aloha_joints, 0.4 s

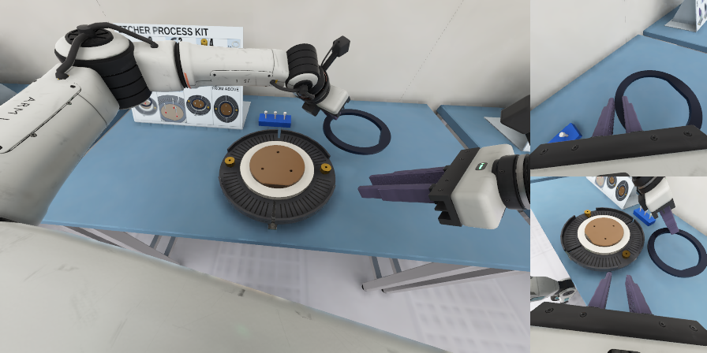R joints 92 74 -83 138 -90 56 10, 397 -139 114, 37 53 -76, 82 -57 0, 33. L joints 96 16 -98 81 -117 46 47, 663 -54 103, 63 -39 -67, -53 -85 0, 18. Torso joints 312. Camera 142 19 413, 59 16 -79, 26 -97 0
[1.667, 0.283, -1.710, 1.414, -2.039, 0.809, 0.823, 0.14, 1.605, 1.299, -1.456, 2.404, -1.566, 0.971, 0.179, 0.26, 0.312]

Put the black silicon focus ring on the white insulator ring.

[1.648, 0.477, -1.648, 1.501, -1.664, 0.710, 0.232, 0.00, 1.606, 1.298, -1.456, 2.405, -1.567, 0.972, 0.181, 0.26, 0.312]
